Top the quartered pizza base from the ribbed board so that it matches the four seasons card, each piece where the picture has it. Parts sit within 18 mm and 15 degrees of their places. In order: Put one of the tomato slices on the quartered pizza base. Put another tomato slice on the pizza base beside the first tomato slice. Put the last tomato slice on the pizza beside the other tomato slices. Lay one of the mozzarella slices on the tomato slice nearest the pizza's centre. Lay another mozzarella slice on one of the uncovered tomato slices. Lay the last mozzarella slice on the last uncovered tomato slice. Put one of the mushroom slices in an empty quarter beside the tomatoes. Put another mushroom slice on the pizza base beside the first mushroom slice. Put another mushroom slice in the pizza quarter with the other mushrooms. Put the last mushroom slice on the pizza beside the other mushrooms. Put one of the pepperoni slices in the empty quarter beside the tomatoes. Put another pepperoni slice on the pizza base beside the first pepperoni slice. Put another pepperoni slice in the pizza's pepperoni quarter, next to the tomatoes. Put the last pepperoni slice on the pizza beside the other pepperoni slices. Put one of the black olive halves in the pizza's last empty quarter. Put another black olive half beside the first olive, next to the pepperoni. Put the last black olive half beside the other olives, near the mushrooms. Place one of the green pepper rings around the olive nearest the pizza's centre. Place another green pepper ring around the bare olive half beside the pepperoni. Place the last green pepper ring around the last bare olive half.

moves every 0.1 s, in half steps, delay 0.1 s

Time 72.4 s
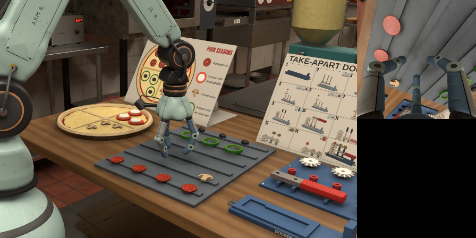C519 R502610505499600500559500581050t500467647i529516647m471517647e449483480

R571512433498496498500
R562512442498496498500
R545508457498496498500
R528504474
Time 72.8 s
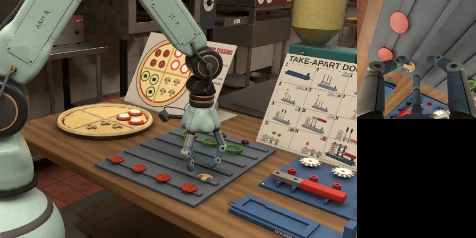C519 R517612490499600500556500583050t500467647i529516647m471517647e458487475

R513502489
R504500498
R502500500500498500500
hold
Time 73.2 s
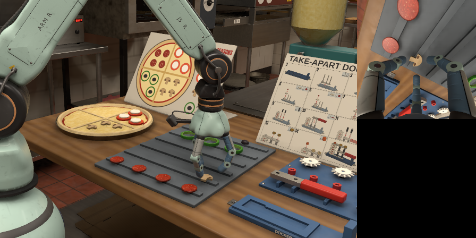C519 R521612486500600500556500583050t500467647i529516647m471517647e460488474

hold
R498516502
R496530502t500502500i499499500m501499500
R498532502t500505498i494497498m505497498
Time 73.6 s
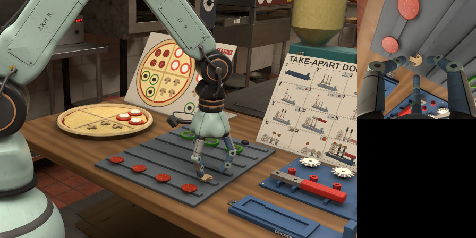C519 R521614486500600500555500584050t500467647i529516647m471517647e461489475

R500524500t500506500i496497500m504498500
R500514500t500512500i490494500m510494500
R500506500t500510501i491495501m509495501
Ri491495500m510495500
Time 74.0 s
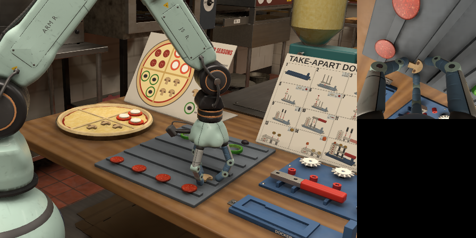C519 R521619487500600500555500584039t500473647i524514646m476514646e464491475

Rt500505498i495496498m504498498
Rt500507496i491494495m507496496
R500506500t500510495i488492493m509494494
R500502500i488493494
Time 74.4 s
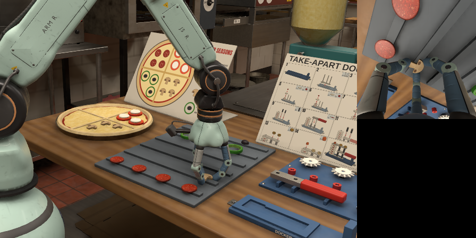C519 R521619487500600500555500584029t500478647i521512647m481511646e464491476

R500484500t500508497
R496464504m508495496
R476458520500502500500i490494496
R457464543500504500500
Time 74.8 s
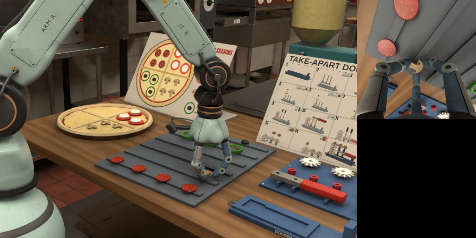C519 R520615487500600500555500584027t500479646i518511646m482510645e462489475

R444476560500506500500
R435490568500506500500
R431498569500504502500
R431500571500504502500
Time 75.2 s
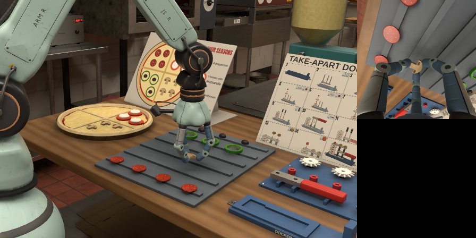C519 R509610499501600500558500581026t500479646i518511646m482510645e452484478

R431500571502506500500
R431500571502506500500
R431500569502504502500
R431500569502504502500
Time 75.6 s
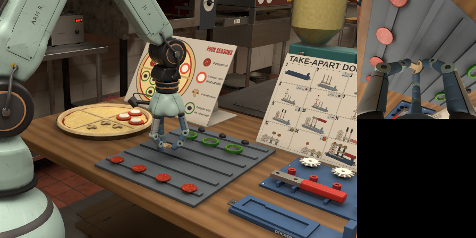C519 R493610515501600499561500579026t500479646i518511646m482510645e444482483

R431500571502504502500
R431500573502504502500
R431500573502506502500
R431500573
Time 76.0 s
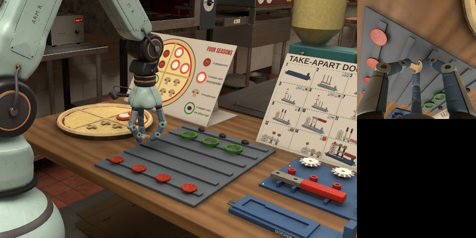C519 R478610530501600499564500577026t500479646i518511646m482510645e439482487

R431500571500504502500
R431500571500506502500
R431502571502506502500
R431502569
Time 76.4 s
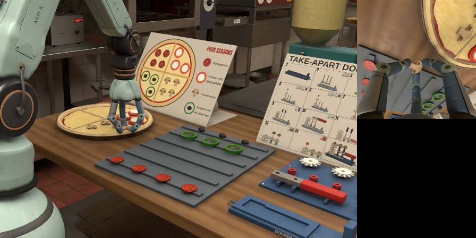C519 R463610546501600499567501574026t500479646i518511646m482510645e435483494

R435504566502504502500
R444508558502506502500
R459518543
R474524528502504500500
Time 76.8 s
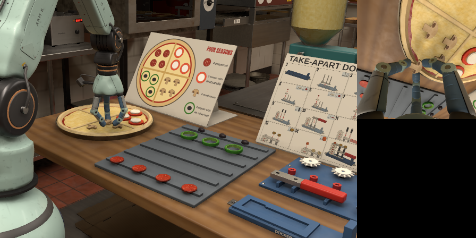C519 R449611560500600499569500572026t500479646i518511646m482510645e431486502

R489526513
R498524504t500506498i494497498m507497498
R500518500t500502499i498499499m502499499
R500510500t500499500i501500500m499500500
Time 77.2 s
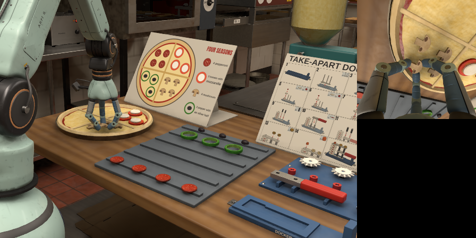C519 R445617564500600500571500571026t500479646i518511646m482510646e431490507

R500506498t500496500i503501500m497501500
Rt500495500i504502500m496502500
Rt500493500i505503500m494504500
Rt500493501i505502501m496503501
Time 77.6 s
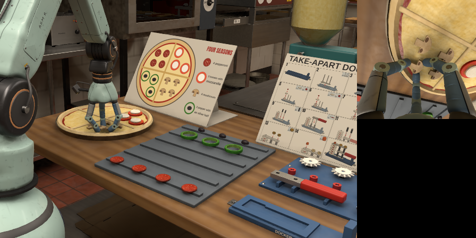C519 R445618564500600500571500571033t500476646i521513646m478512646e431490507

Rt500493501
R500498500t500495501
R500482498t500496501m499501501
R503466492t500492501i505503500m495503501
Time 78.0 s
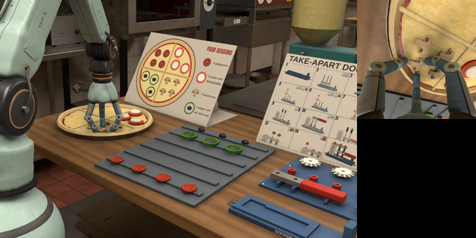C519 R445617564500600500571500571042t500470646i525514647m475514646e431490507

R510464467500498500500t500495500m495503500
R520472437498496500500t500499500
R528484416498494500500
R533496402500494500500
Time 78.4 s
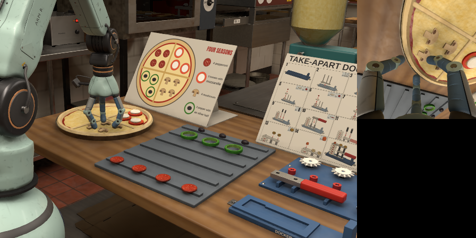C519 R448611556500600500570500572052t500464647i529517647m471517647e430485499

R535500396500494500500
R535500396498494500500
R533502396498494500500
R533508398498494498500
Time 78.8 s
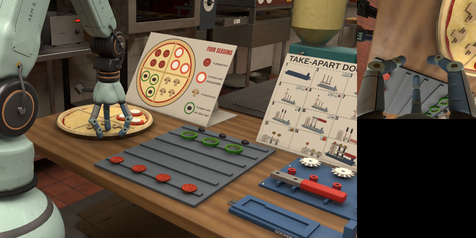C519 R455610534500600501566500575052t500466647i530517647m470517647e430479486

R531512408498494498500
R528512422
R520508445498496500500
R513504463498494500500
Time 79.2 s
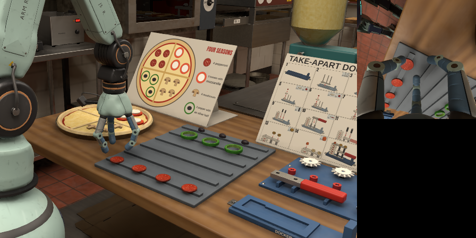C519 R461612514500600501563500577052t500466647i530517647m470517647e430476478

R505502482498496498500
R502500496
hold
hold
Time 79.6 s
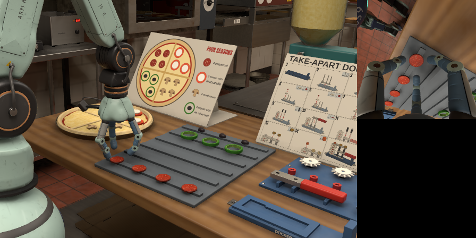C519 R463613509500600500561500579052t500466647i530517647m470517647e430476476

R502516502
R504532504t500502500i499499500m501499500
R502532502t500505498i494497498m506497498
R500522500t500505500i495497500m504498500
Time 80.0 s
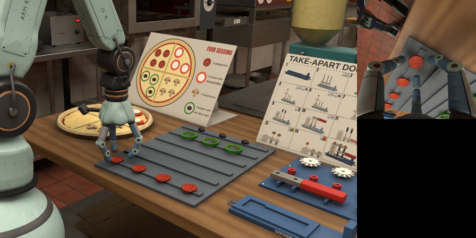C519 R463616510500600500561500579052t500466647i530517647m470517647e433478479

R500514500t500512500i490494500m510494500
R500508500i491495501m509495501
Rt500503499i496498499m504498499
Rt500508497i492495496m508495497
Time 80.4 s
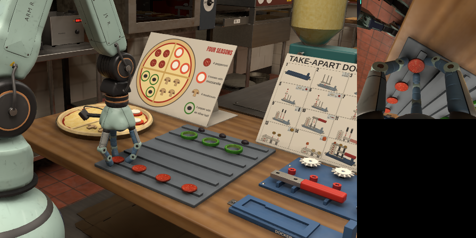C519 R463619509500600500561501579036t500473647i522513647m478513647e435479481

Rt500511495i488493494m511493494
Rm510494496
R502502502t500511497i491494496
R502486504
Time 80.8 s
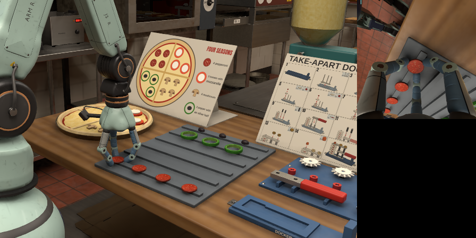C519 R463619510500600499561501579032t500474646i520512646m480512646e435479482

R499466508502498500500
R492458529500490500500
R484462555500484500500
R480476579500482500500
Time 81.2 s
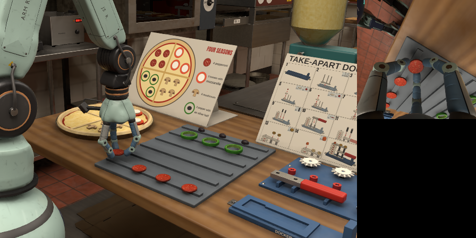C519 R463613513500600500558500581030t500476646i520512646m481512646e431477478

R479490593500480500500
R477498599500480502500i491495496m508494496
R475500598502480502500
R475500598502480500500
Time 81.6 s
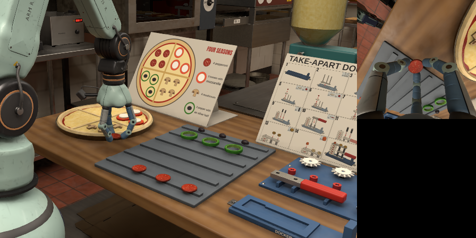C519 R458610532500600499546501589029t500476646i519511645m481512646e431479485

R477500599502480500500
R477500599502480502500
R477502599502480502500
R477502597502480500500
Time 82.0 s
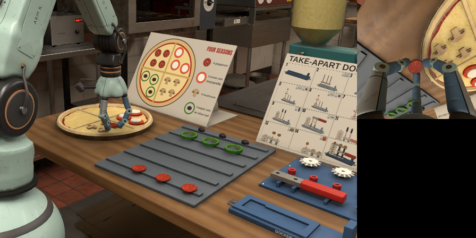C519 R453610553500600499532501595029t500476646i519512645m481511645e432484497

R475500596502480500500
R475500598502480500500
R477500599502480500500
R477500597502480500500
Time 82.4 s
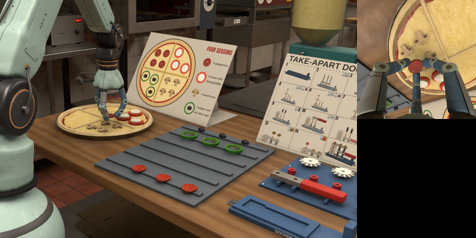C519 R448610575500600499517501599029t500476646i519512645m481511645e431492510

R477500595502480500500
R480504589502480500500i493494497
R481510577502480500500
R486518557502480500500
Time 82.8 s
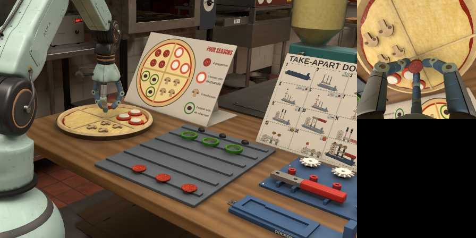C519 R443610596500600499502501600029t500476646i519511645m481511645e429503523

R491524539502482500500
R497526518502490500500
R500524504t500506498i494496498m506496498
R500518498t500502499i498499499m502499499
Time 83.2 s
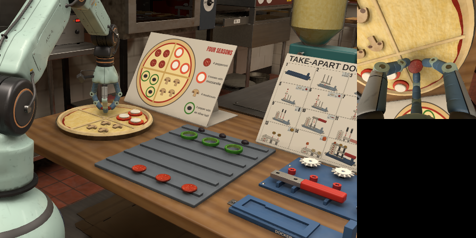C519 R441615605500600500490500599029t500476646i519511645m481511645e428511530

R500512500500500500500t500499500i501501500m499501500
Rt500497500i503502500m497501500
Rt500495500i504502500m496502500
Rt500492500i507503500m493504500
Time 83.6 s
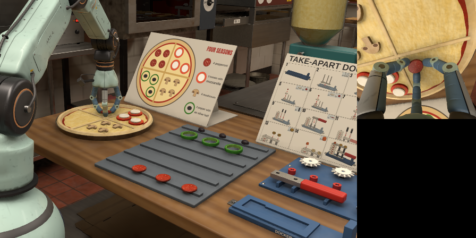C519 R441618605500600500489500599033t500475646i521512646m480512646e429512530

Rt500492501i506503501m494503501
Rt500494500
R500498500t500495501
R500482496t500496500
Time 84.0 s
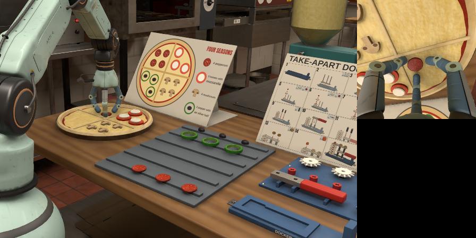C519 R441618605500600500489500599046t500469646i527515646m473515646e429512530

R503466490t500494501i502501500m498502500
R512464467500508500500t500497500
R522472439500516500500t500501500i502501500m498501500
R530484418500518500500
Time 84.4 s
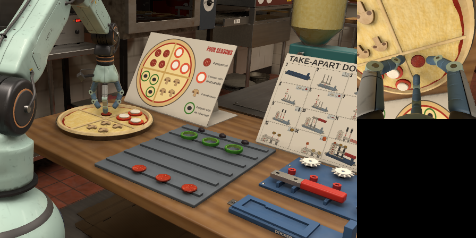C519 R443611600500600500493500600053t500463647i529516647m472517647e429504524

R535494404500518500500
R535498402498518500500
R535500400498518500500t500501500
R535500400498518500500
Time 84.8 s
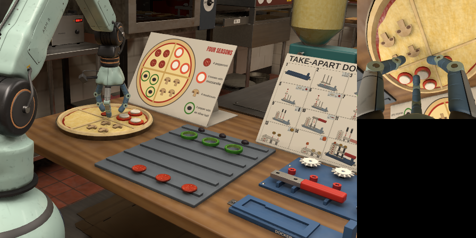C519 R449610582500600501505499600052t500465647i529517647m471517647e432495514

R535500402498518500500
R537500400498518500500
R537500400498518500500
R535500402498518500500
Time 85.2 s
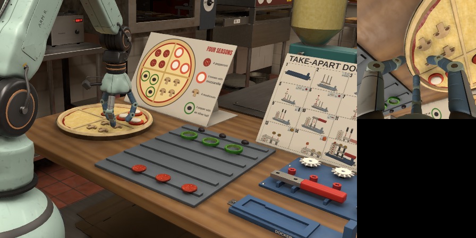C519 R457610560500600501519499598051t500466647i529517647m471517647e434487501

R535500402498518500500
R537500402498518500500
R537500400498518500500
R537500402498518498500
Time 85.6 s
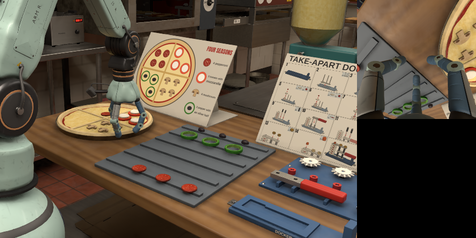C519 R465610538500600500533500595051t500466647i529517647m471517647e435481489

R535500402498518498500
R535502402498518500500
R537506402498518500500
R534510410498518500500
